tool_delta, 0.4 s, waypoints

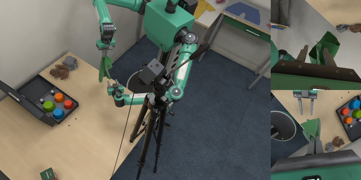R -99 1009 993, -9 100 -4, -86 -10 -50, 3. L -40 1223 936, -28 25 92, -96 0 -29, 48. Base. Camera 1418, 9 81 58, 99 -11 0

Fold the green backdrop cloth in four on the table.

R500500500500500500502 L504505523 B500500500
